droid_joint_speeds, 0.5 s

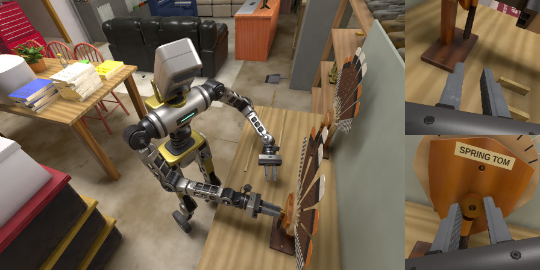R joints 14 -5 -27 81 -8 -6 161, 583 39 190, 90 44 0, 39 -79 48, 29. L joints 1 48 -23 102 -77 26 -65, 464 185 134, 62 -70 -34, -75 -66 0, 22. Torso joints 469. Base. Camera 686 -357 1015, -57 42 -71, 67 73 -10

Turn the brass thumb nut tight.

[0.01, 0.02, -0.02, 0.01, -0.09, -0.01, -0.10, 0.60, 0.00, 0.00, 0.00, 0.00, 0.00, 0.00, 0.00, 0.80, 0.000, 0.000, 0.000, 0.000]
